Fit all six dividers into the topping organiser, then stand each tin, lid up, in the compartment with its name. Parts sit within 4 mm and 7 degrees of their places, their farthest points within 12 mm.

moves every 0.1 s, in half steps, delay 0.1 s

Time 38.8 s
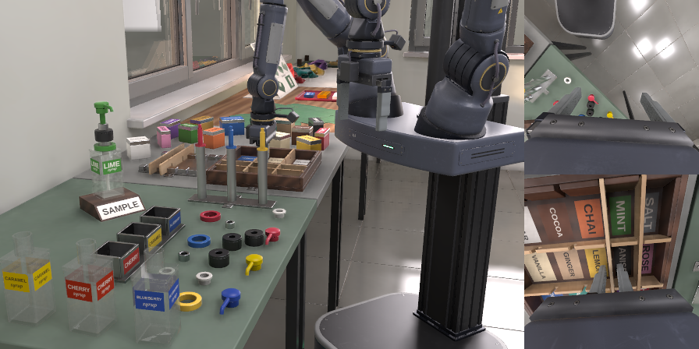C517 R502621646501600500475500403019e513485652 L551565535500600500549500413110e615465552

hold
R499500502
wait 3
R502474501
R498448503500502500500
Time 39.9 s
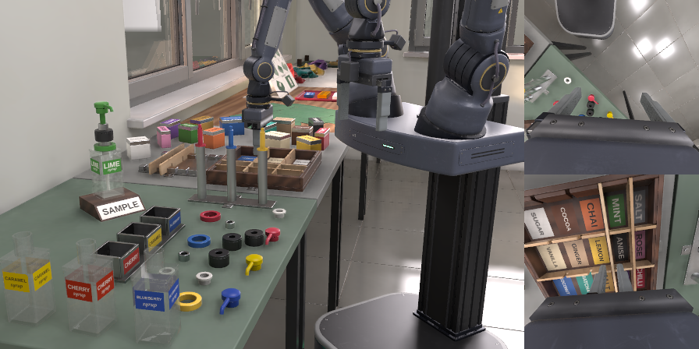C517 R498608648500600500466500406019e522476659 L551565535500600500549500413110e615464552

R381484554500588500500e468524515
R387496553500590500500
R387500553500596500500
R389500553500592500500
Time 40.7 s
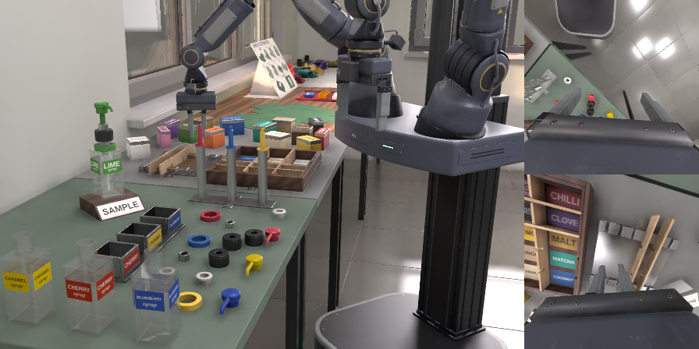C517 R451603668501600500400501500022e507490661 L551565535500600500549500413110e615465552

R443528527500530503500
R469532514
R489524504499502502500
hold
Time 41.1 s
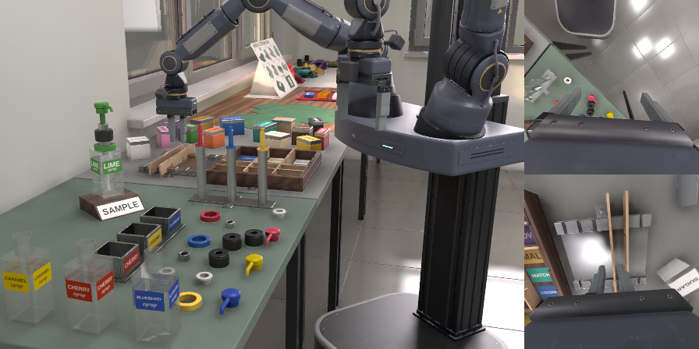C517 R438609675501600500403501525022e499502662 L551565535500600500549500413110e615465552

hold
R503498500
hold
hold
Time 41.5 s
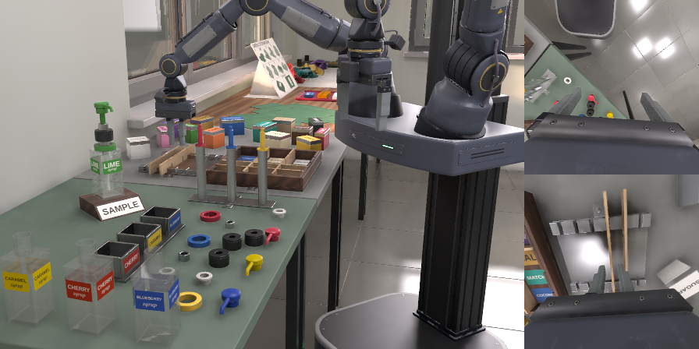C517 R438611675500600500403500525022e498503662 L551565535500600500549500413110e615465552

hold
hold
hold
R503498500
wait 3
R503524500
R503548500
R503556500
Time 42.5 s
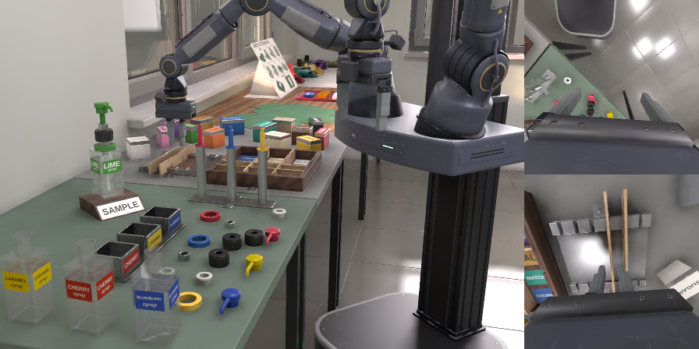C517 R438612675500600500403500525022e498504662 L551565535500600500549500413110e615465552

R502542501
R503524500
hold
hold
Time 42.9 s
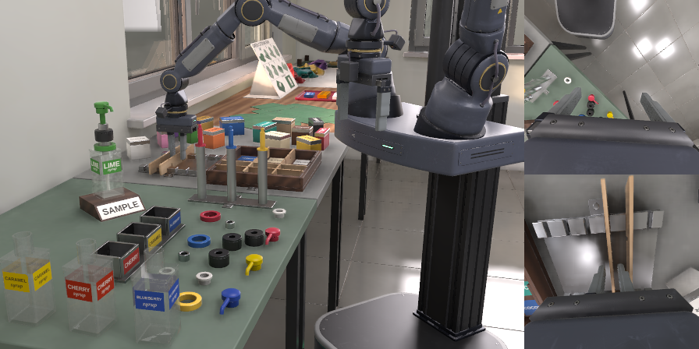C517 R438622675500600500403500525022e495510662 L551565535500600500549500413110e615465552

R502498501500502500478
hold
hold
hold
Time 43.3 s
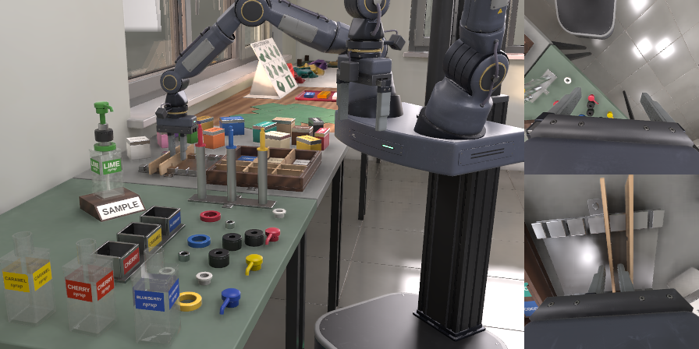C517 R438622675500600499403500526015e495510662 L551565535500600500549500413110e615465552

hold
hold
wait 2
R503480500
R503456500
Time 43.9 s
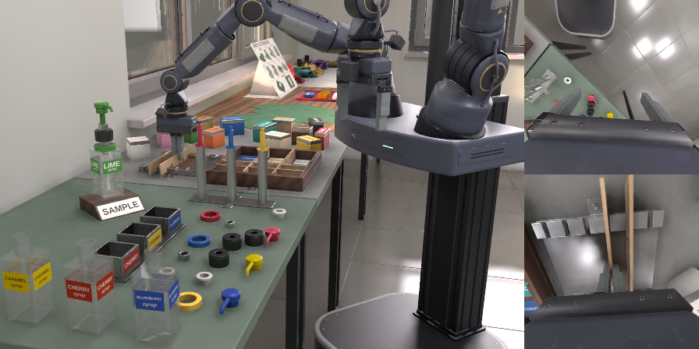C517 R438622675500600499403500526004e495510662 L551565535500600500549500413110e615465552

R506432499500498500500
R515422497500492500500
R550428488500472500500
R587440480502448501500
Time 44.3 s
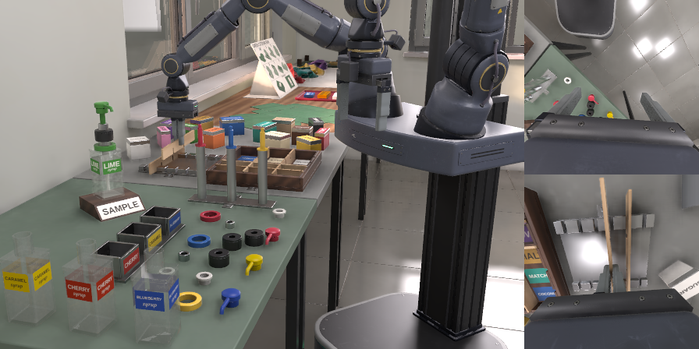C517 R440608674500600499402500522004e499502662 L551565535500600500549500413110e615465552

R612464474501430498500
R614484475501422498500
R607498475501420498500
R603500476500418500500
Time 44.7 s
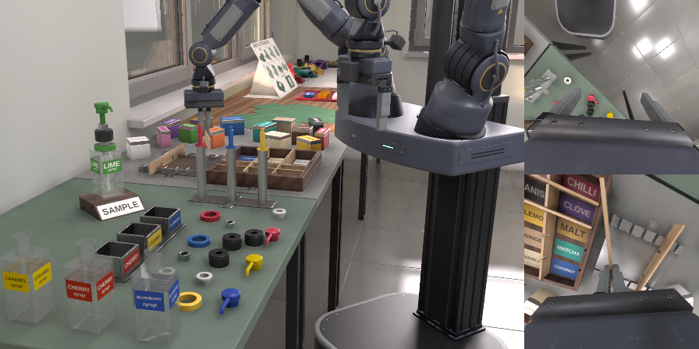C517 R462602669500600500404500472004e511485664 L551565535500600500549500413110e615465552

R603500476498418499500
R601498478500420497500
R608500476501420498500
R612502474500424500500
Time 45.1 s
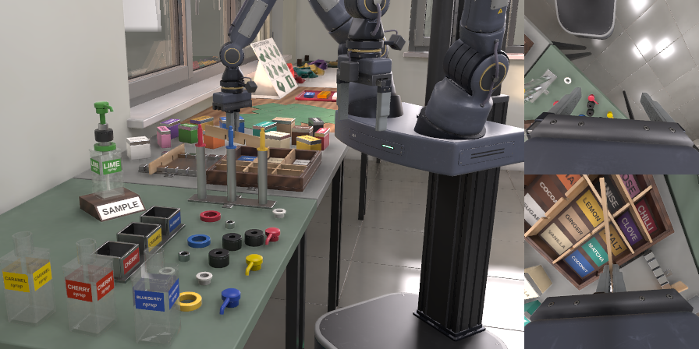C517 R482602664500600500435500424004e520476669 L551565535500600500549500413110e615465552

R605510476500436500500
R590516479498452499500
R561526487500472497500
R536530493500488500500
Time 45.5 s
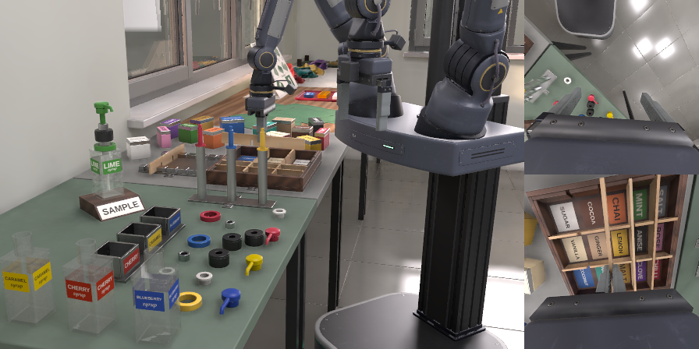C517 R503605659500600500472500404004e525472669 L551565535500600500549500413110e615465552

R514522498500498500500
R506510499
hold
hold
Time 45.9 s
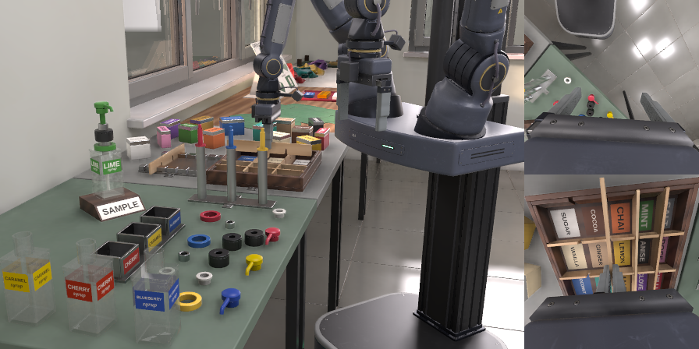C517 R505609659501600500475500403004e522474666 L551565535500600500549500413110e615465552

hold
R499506502
R497514500
R499522502
R502526501
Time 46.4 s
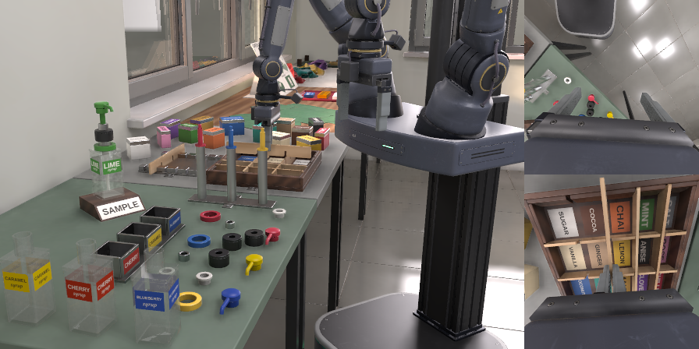C517 R505611659501600500475500403004e521475666 L551565535500600500549500413110e615465552

R502528501
R500528500
R500530500
R502532501
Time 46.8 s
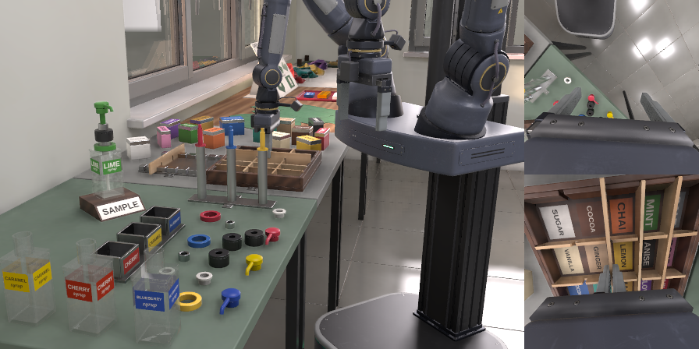C517 R505617659501600500474500403004e516480664 L551565535500600500549500413110e615465552

R502528501
R502524501
R500516500
hold
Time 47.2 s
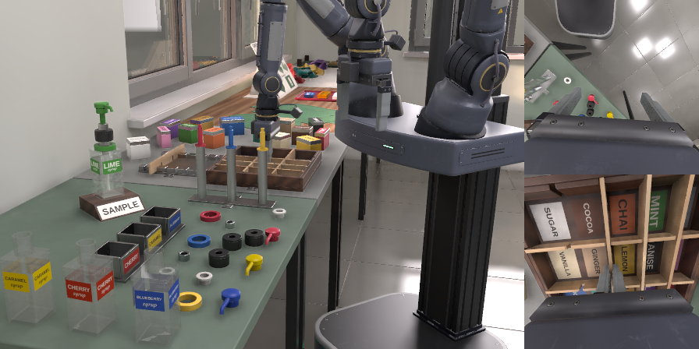C517 R505621659501600500474500403004e512484662 L551565535500600500549500413110e615465552

hold
R502506501500500500515
R502502501
R502500501
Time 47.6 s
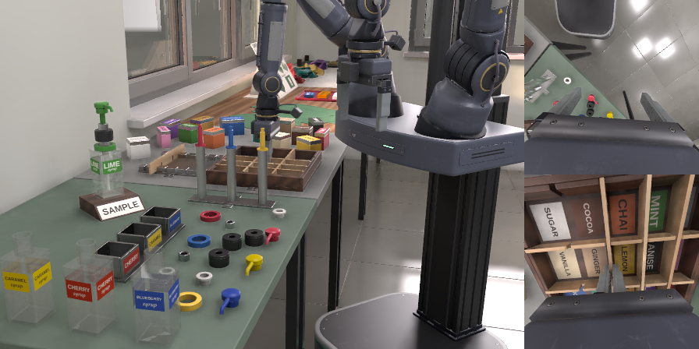C517 R505621659501600500474500403004e512484662 L551565535500600500549500413110e615465552

hold
hold
hold
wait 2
R500472500
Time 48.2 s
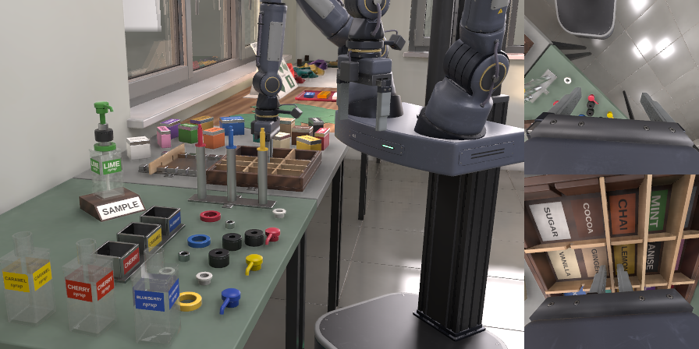C517 R505621659501600500474500403019e512484662 L551565535500600500549500413110e615465552

R497446500500502500500
R475424506499514502500
R450422514500530500503
R409440522500554500500
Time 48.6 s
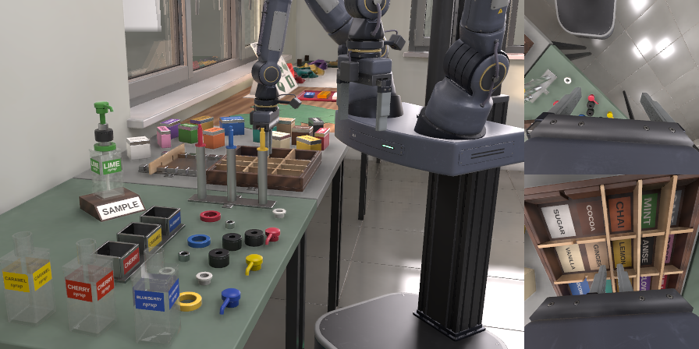C517 R503612659500600500471500404019e519477666 L551565535500600500549500413110e615465552

R381468528500572500500
R363488535500588500500
R362496536500594500503
R366500534500594500500e442554480
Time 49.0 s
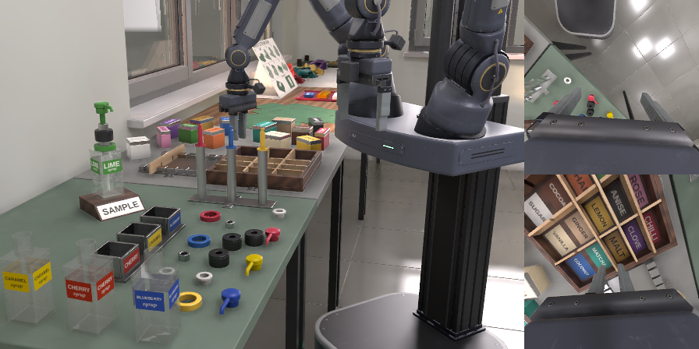C517 R480603665501600500430500429022e519476668 L551565535500600500549500413110e615465552

R364500533502596501500e441564479
R364500533500592503500e438574479
R367502533500582503500
R381510528500566503500
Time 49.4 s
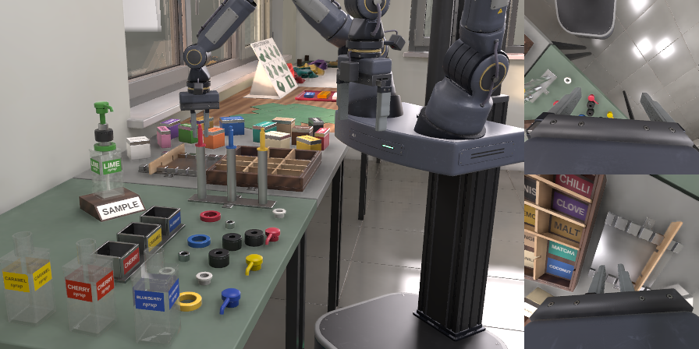C517 R452604671501600500401501488022e507489664 L551565535500600500549500413110e615465552

R402520524500548503500
R436528516500526503500
R464532510499512502500
R486524502
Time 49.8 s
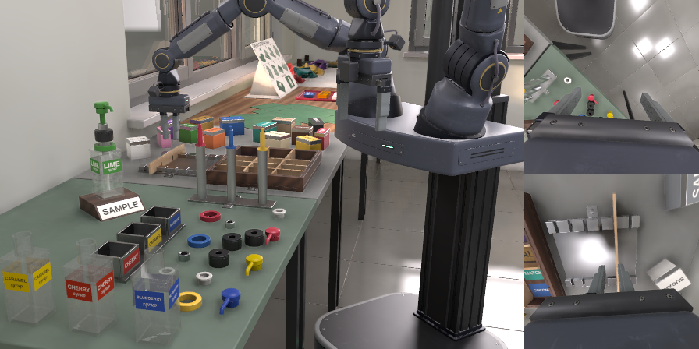C517 R432608676501600500403501524022e497506663 L551565535500600500549500413110e615464552

R496512502
hold
hold
hold
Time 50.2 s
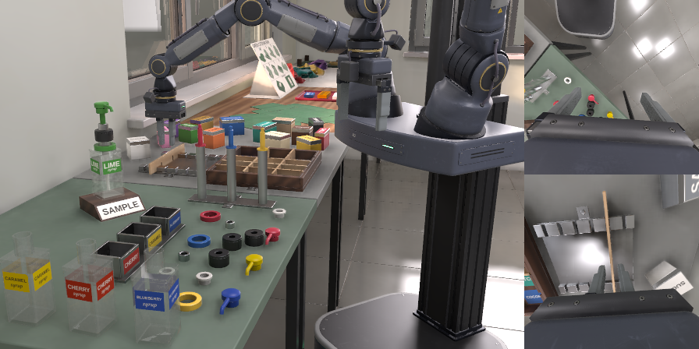C517 R430611677500600499403500526022e495510664 L551565535500600500549500413110e615464552

R503522500
R503546500502500501500
R502556501
R500542500
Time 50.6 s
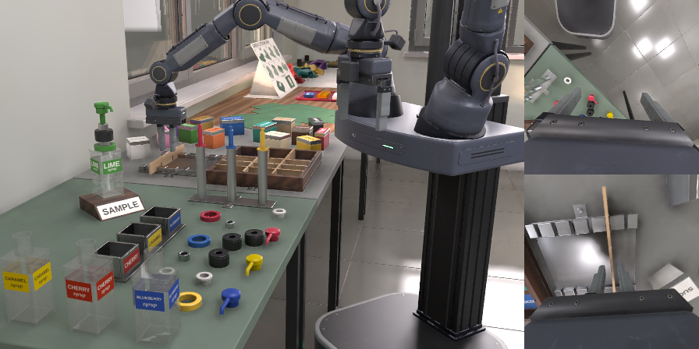C517 R430617677500600500403500526022e494513664 L551565535500600500549500413110e615464552

R502522501
R503506500
hold
R503498500500500500478
hold
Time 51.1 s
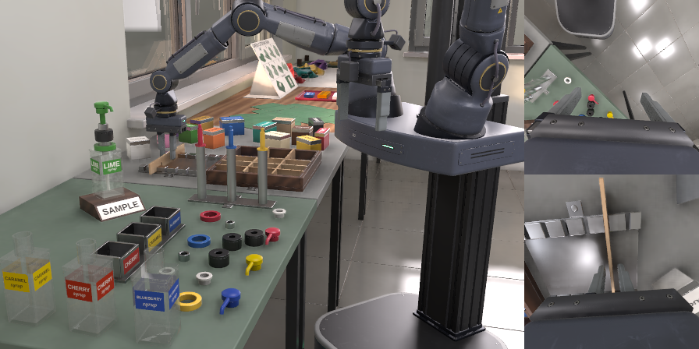C517 R430622677500600500403500526022e492517664 L551565535500600500549500413110e615464552

R502500501
hold
hold
hold
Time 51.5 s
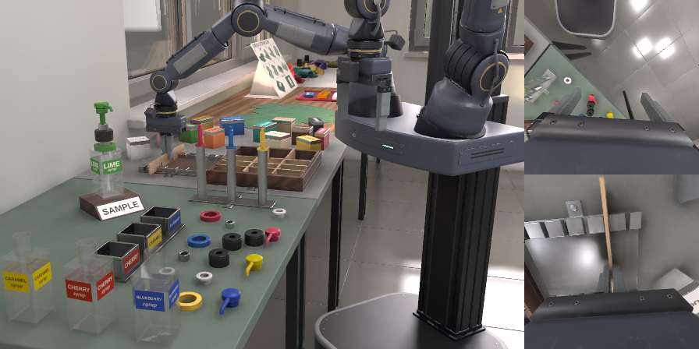C517 R430622677500600500403500526004e492517664 L551565535500600500549500413110e615464552

R503498500
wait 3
R502478501
R503454500
R506428499500498500500
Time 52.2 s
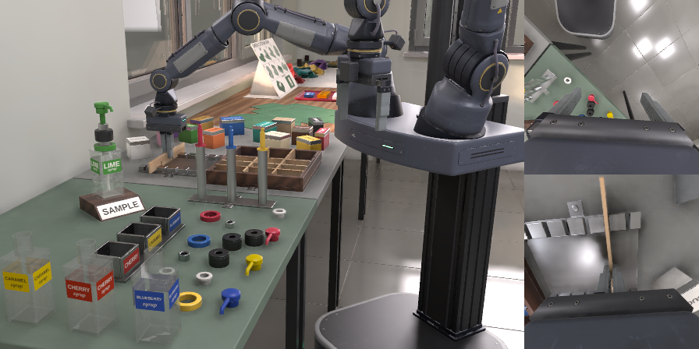C517 R430619677500600500403500526004e493516664 L551565535500600500549500413110e615464552

R520418498500492500500
R560426499500472500500
R601444495500450500500
R626470495500432500500
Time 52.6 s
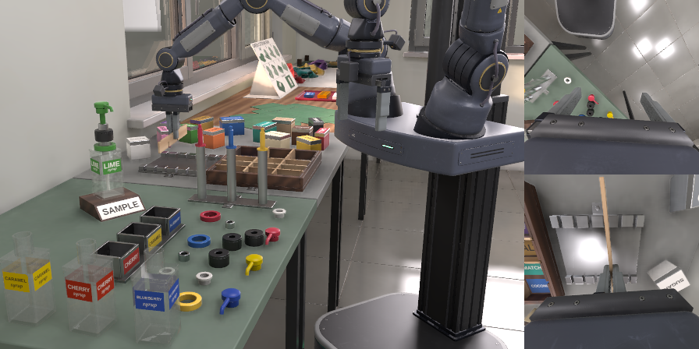C517 R438605677499600500401499513004e498502664 L551565535500600500549500413110e615464552

R635486494501422498500
R632498494501416498500
R627500494501416498500
R622500494501418498500
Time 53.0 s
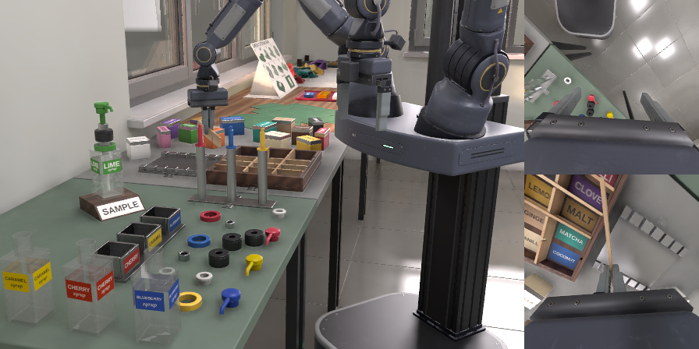C517 R464602675499600500409499458004e512483669 L551565535500600500549500413110e615464552

R625498494501418498500
R632500494500416500500
R631502496498424499500
R621510496500436497500
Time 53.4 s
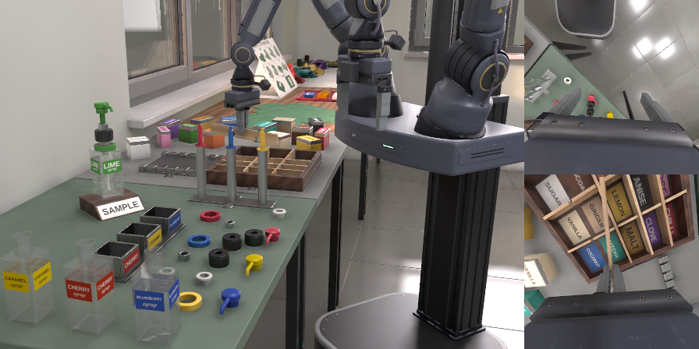C517 R490603674499600500448499415004e522474676 L551565535500600500549500413110e615465552

R599518494501454498500
R569526496501474498500
R541530499500488500500
R516522502
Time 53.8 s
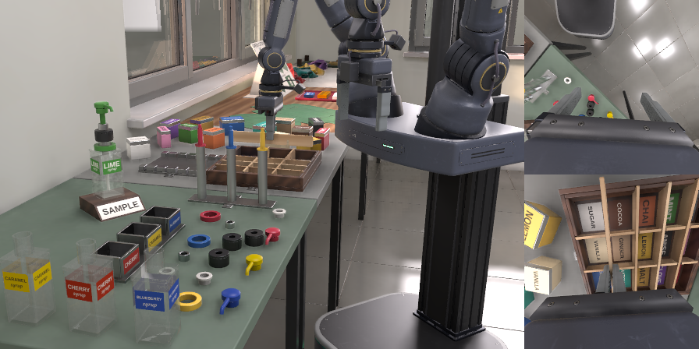C517 R508607673500600500474500403004e526471677 L551565535500600500549500413110e615465552

R506512502
hold
hold
hold
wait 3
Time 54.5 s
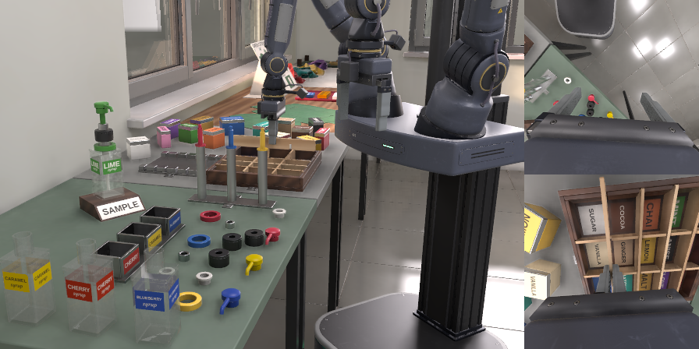C517 R509609673500600500475500403004e523473677 L551565535500600500549500413110e615465552

hold
R500506500
R497514500
R497522500
R500526500
R503528500
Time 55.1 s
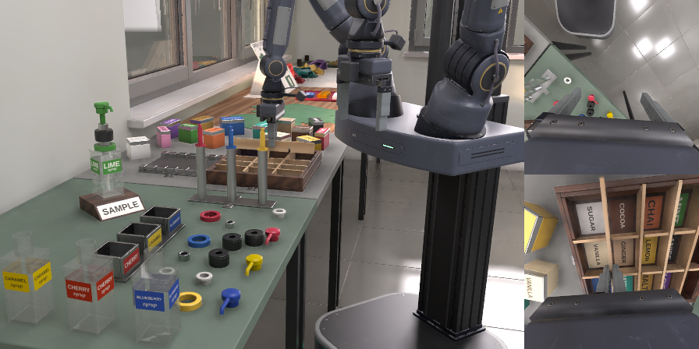C517 R508612673500600500475500403004e519476676 L551565535500600500549500413110e615465552

R503528500
R500530500500502500500
R500532500
R500530500
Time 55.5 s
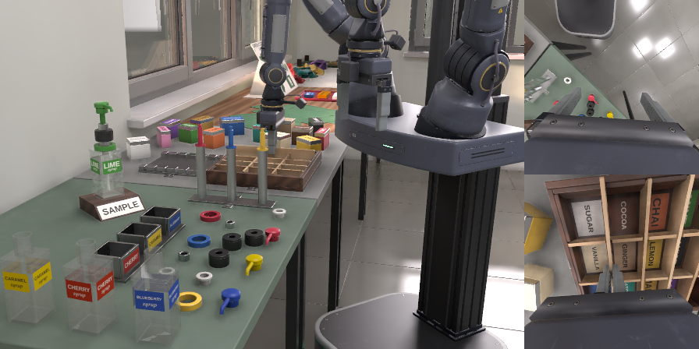C517 R509617673500600500475500403004e514481675 L551565535500600500549500413110e615464552

R500526500
R500516500
hold
hold
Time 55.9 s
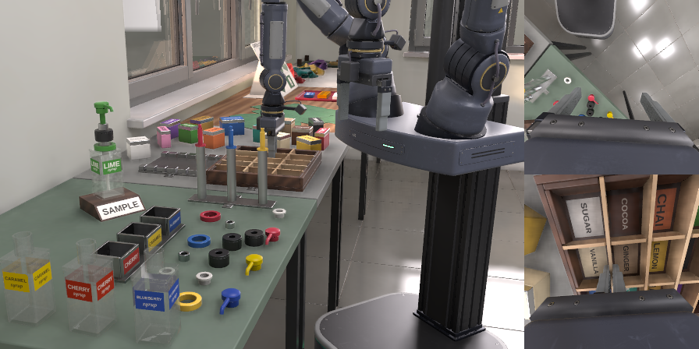C517 R509621673500600500474500403004e510484674 L551565535500600500549500413110e615464552

R500506500500500500515
R500502500
hold
R500500500
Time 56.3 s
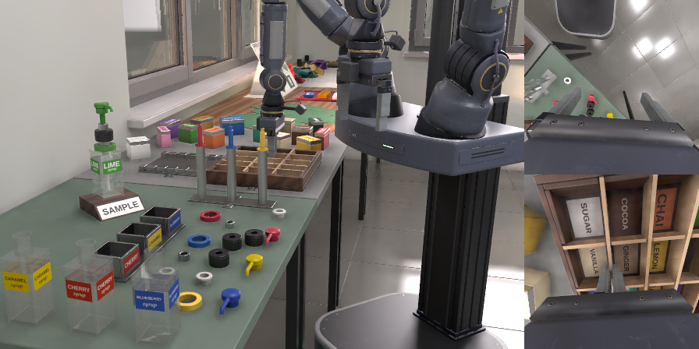C517 R508621673500600500474500403011e511484673 L551565535500600500549500413110e615465552

hold
hold
hold
hold
R502476501
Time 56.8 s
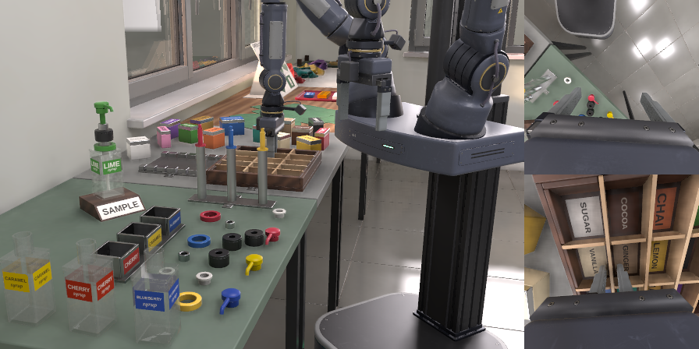C517 R508621673500600500474500403019e510484674 L551565535500600500549500413110e615465552

R502450504
R498426516500496500500
R490420535500494500540
R477434571500492500540
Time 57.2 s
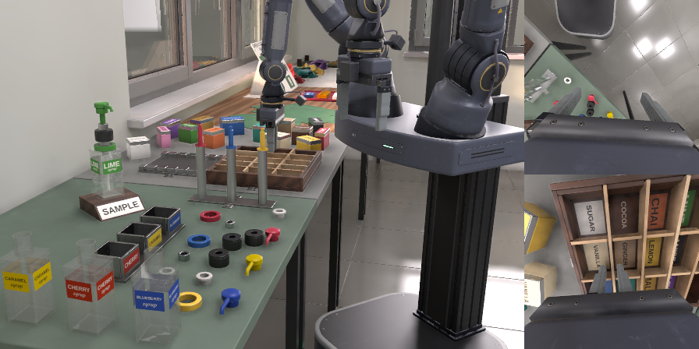C517 R508612674500600500475500403019e519476677 L551565535500600500549500413110e615464552

R465458605500488500540
R459480623500484500540
R457492629500482500529
R458500627500480500500
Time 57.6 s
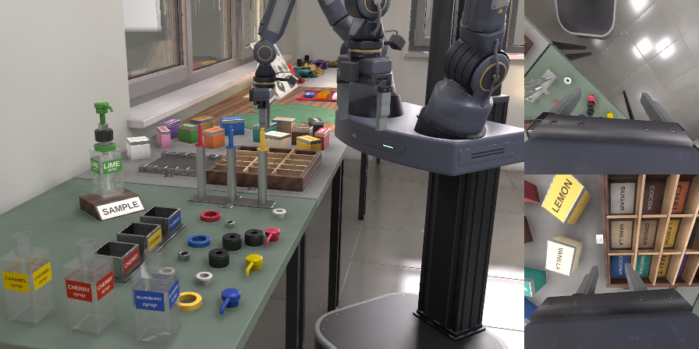C517 R502602693500600500483500401056e530471693 L551565535500600500549500413110e615465552

R458500630502480501500
R458500630502480501500
R458500630502478501500
R460500629500478500500
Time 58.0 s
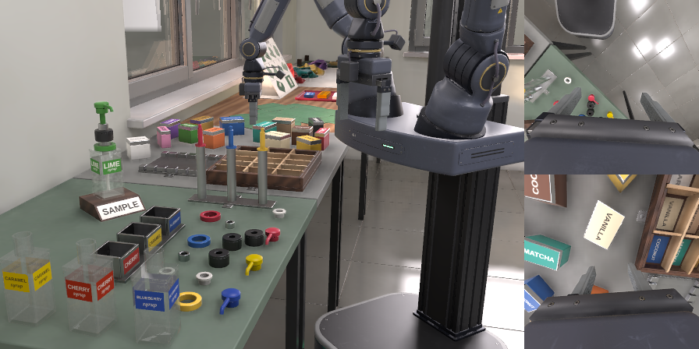C517 R493602719500600500497500400060e529476705 L551565535500600500549500413110e615465552

R460498629500478500500
R460498629502480501500
R458498627502480501500
R459498626502482501500
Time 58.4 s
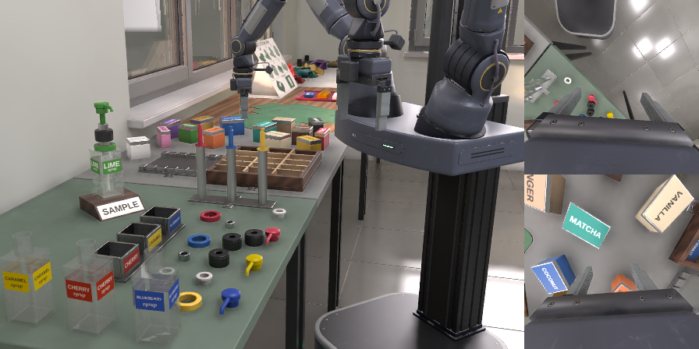C517 R484602746500600499512499401071e526485715 L551565535500600500549500413110e615465552

R460498621502486501500
R465500610502488501500
R471504589502492501500
R478508564
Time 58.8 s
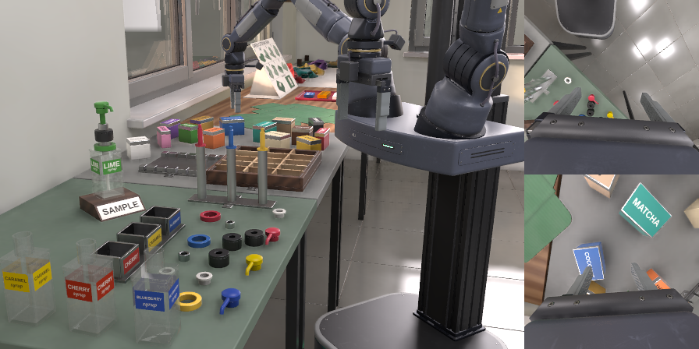C517 R476603771501600499523499403071e521499726 L551565536500600500549500413110e615465552

R487512543502498501500
R494508521
R499504507
hold
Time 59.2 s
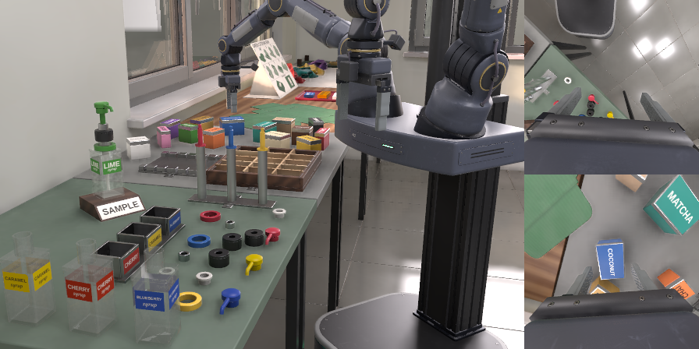C517 R472605780501600499525499403071e519509731 L551565535500600500549500413110e615465552

hold
R503498500
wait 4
R504496498
hold
